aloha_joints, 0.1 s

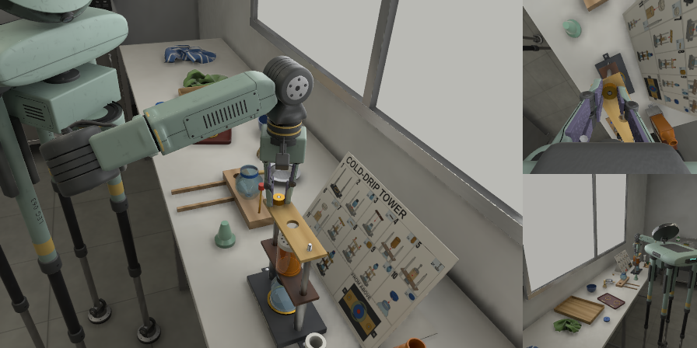R joints 55 117 -72 96 -61 103 119, 688 4 271, 0 0 -100, 94 34 0, 23. Torso joints 610. Base. Camera 903 -627 785, -31 76 -57, 92 40 4
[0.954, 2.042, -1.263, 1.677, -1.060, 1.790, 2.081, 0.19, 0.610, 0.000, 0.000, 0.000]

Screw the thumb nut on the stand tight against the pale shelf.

[0.963, 2.057, -1.274, 1.688, -1.047, 1.773, 2.584, 0.12, 0.611, 0.000, 0.000, 0.000]
